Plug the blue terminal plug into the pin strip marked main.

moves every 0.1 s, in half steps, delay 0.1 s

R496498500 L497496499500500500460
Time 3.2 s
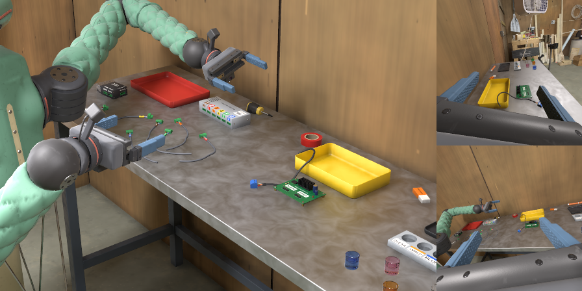C525 R460643571557507582581509442110e341729520 L518667707565507424427534441110e414656854

L494492494499502503460
R497496499 L489488485497508506460
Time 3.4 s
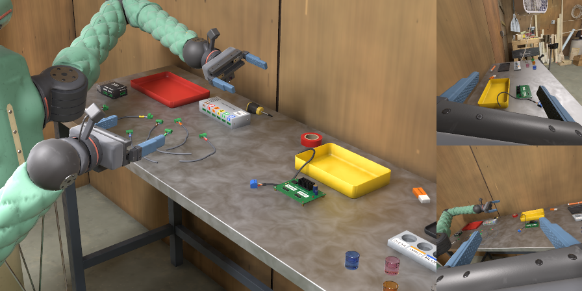C525 R460643571557507582581510442110e341730520 L518666706565507424427534441110e414656854

R497496499 L482484473494512513460
L476484463493516520463
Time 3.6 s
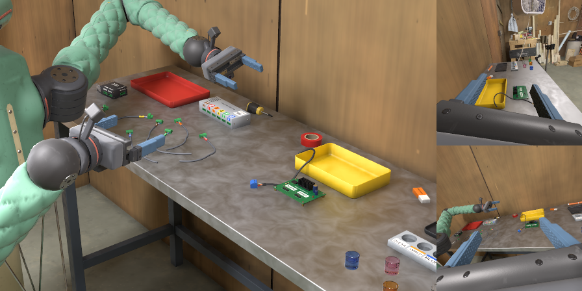C525 R460643571557507582581510442110e341729520 L517665704562508422424530443072e415654854

L470488457496520525500
L468494454500520528500
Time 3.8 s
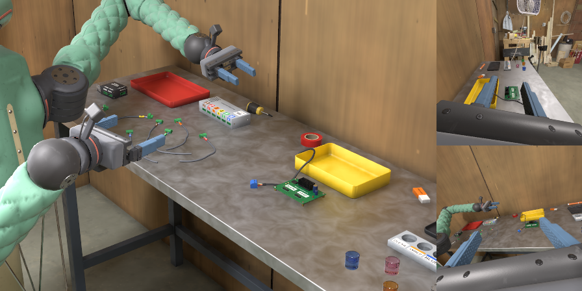C525 R460643571557507582581510442110e341729520 L515664700556512418418522447045e416649852

L469502455503518529500
L472508461507516528500
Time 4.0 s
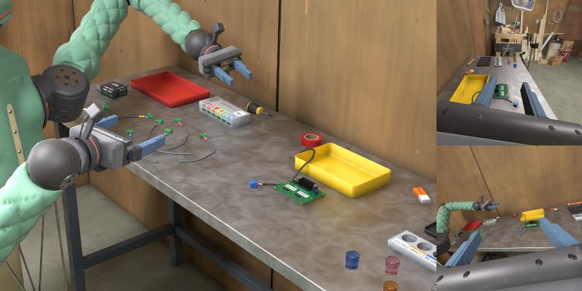C525 R460643571557507582581510442110e341729520 L512664695548518414412513453045e417638849

L473514465510512529500
L474518467511510531500e519392433
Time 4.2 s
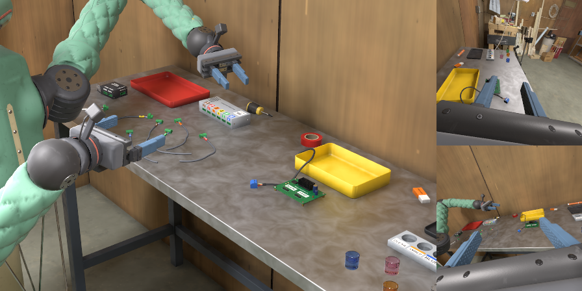C525 R460643571557507582581510442110e341729520 L509666691541526413409504459045e418626843

L475522468513508530500e523398429
L477528472515506530500e520390415
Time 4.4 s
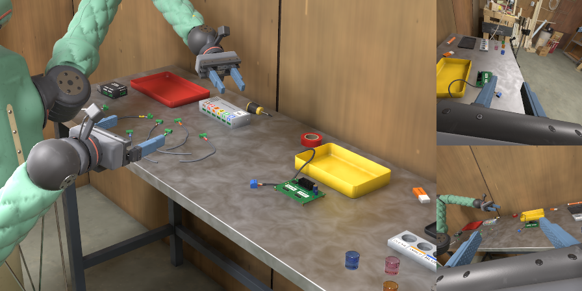C525 R460643571557507582581510442110e341729519 L506668687535534413408495462045e419613836

L478530474518502531500e518384399
L479532475522500529500e515384387
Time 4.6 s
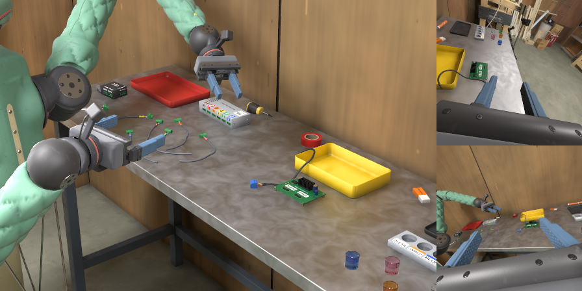C525 R460643571557507582581510442110e341729519 L504672684529543414408487463045e419601828

L481532479523498528500e518394383
L485534483523494528500e521416393
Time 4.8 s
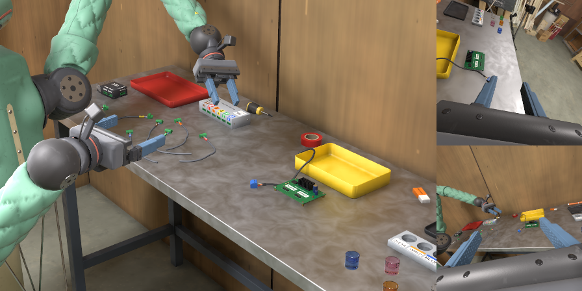C525 R460643571557507582581510442110e341729520 L502676681524553419410480461045e420589816

L490534487522490526500e530450420
L492534491523488524500e540472445
